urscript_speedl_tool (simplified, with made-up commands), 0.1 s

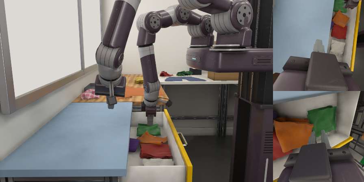R 65 377 1127, -1 90 44, 1 -44 90, 20. L -91 198 784, -7 78 63, 100 10 0, 0. Base. Camera 1136, 0 19 98, 100 1 0

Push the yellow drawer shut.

right: speedl(in_tool([0.006, 0.034, -0.052, 0.30, 0.04, 0.00]), a=5)
right: rq_move(200)
left: speedl(in_tool([0.000, 0.000, 0.000, 0.00, 0.00, 0.00]), a=5)
left: rq_move(251)
set_base([0.000, 0.000, 0.00])
